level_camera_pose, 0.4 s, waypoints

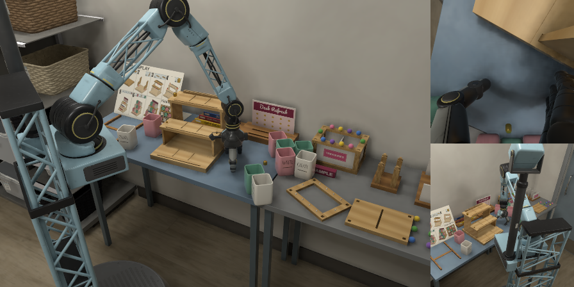R 46 998 1456, 0 100 -7, 4 7 100, 122, tips 0 -36 175, 30 110 168, 0 109 169, -30 109 168. Base. Camera 1020, -2 52 85, 100 3 0
R512750614500600493504507600122t500500500i500500500m500500500r500500500 B500500500

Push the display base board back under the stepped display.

R511750614500600493504507600122i500499500m500500499r500501500
